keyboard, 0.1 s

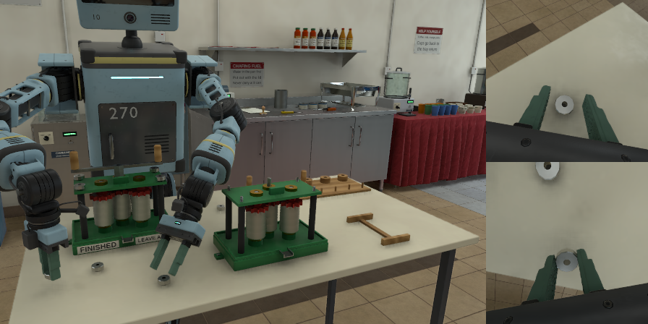R -441 493 803, 0 100 0, 77 0 -63, 28. L -183 497 834, -33 71 -62, -88 0 47, 46. Base. Camera 540, 0 27 96, 100 -1 0

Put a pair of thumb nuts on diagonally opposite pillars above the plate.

R> x28 L> a1 f8 s1 e2
